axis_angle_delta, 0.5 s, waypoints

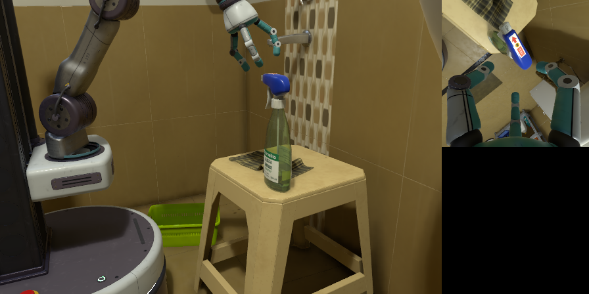R 467 -233 724, 38 -22 -90, 40 -84 37, 70, tips 0 -42 123, 36 21 123, -36 21 123. Camera 87 -966 785, 34 89 -30, 93 -37 -3

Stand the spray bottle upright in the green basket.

position: 2.8 -1.3 -5.5; gripper: 7.0; thumb: 0.0 0.0 0.0; index: 0.0 0.0 0.0; middle: 0.0 0.0 0.0
